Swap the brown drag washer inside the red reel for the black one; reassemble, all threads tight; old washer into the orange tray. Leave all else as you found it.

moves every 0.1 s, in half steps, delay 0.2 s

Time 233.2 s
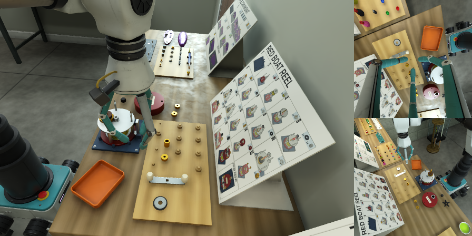C542 R479590335501600500438501579035t500476700i520512699m479512699e418506267

R406498618
R406500618
R407502614e525472559
R420506598e524478556
R442514572e518484543
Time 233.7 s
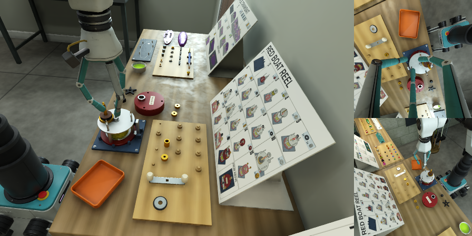C542 R460591359501600499438501579035t500476700i520512699m479512699e423499278

R465518542
hold
R493506508
R497500503
hold
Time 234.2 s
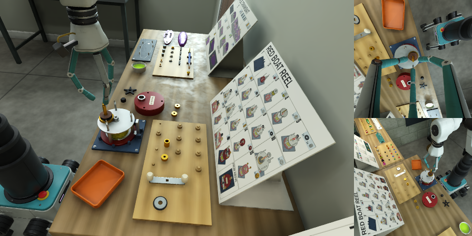C542 R452593369500600500438500579035t500476700i520512699m479512699e426497285

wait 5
R499514502
R499532502
R497546501
R497550503
R497550503
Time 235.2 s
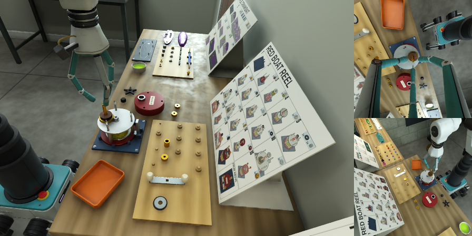C542 R452596369500600500438500579035t500476700i520512699m479512699e427498285

R497548503e515522506
R497538503
R499526502
R499516502
hold
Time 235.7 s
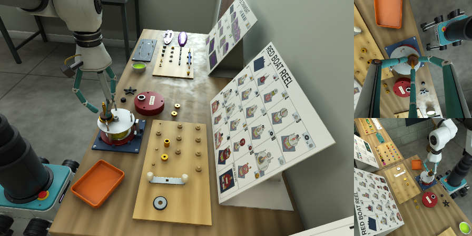C542 R452606369500600500438500579035t500476700i520512699m479512699e430503286

R497504501
hold
hold
hold
hold
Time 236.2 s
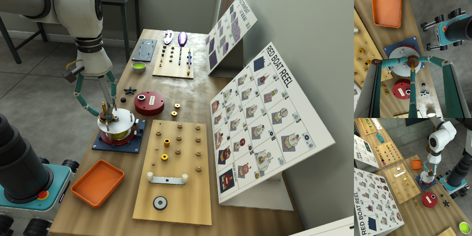C542 R452608369500600500438500579035t500476700i520512699m479512699e431504286

Rt500505500i496497500m504498500
hold
Rt500505500m504498500
Rt500502499
Rt500506498i492495497m508495497
Rt500507498i491495497m509494497
